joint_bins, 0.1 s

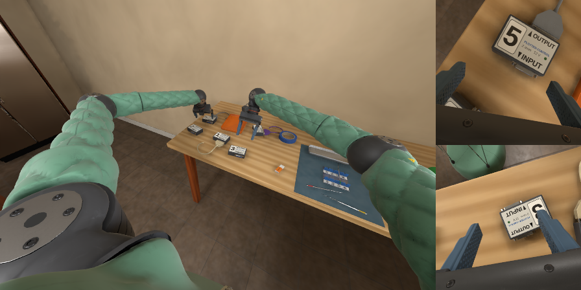R joints 83 -4 -86 60 -71 103 66, 757 274 136, -51 -1 -86, -2 100 0, 75. L joints 84 67 -94 84 68 -60 -130, 893 655 76, 42 19 -89, 42 -91 1, 110. Torso joints 688. Camera 136 54 607, 65 41 -64, 54 -84 0

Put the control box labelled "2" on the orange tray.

128 128 128 128 128 128 128 174 128 127 129 128 126 117 149 254 128
